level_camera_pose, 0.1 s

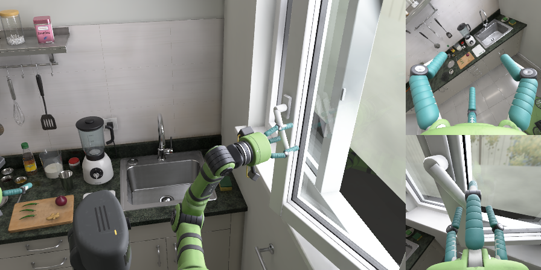R 239 555 929, 86 0 52, 45 -51 -74, 62. L -501 609 786, 7 39 92, 100 0 -7, 102. Camera 2173, 0 51 86, 100 0 0
R560639482586500552545449426062 L375652447507539592600500493102

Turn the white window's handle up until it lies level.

R560639483586500552545450426028 L375652446
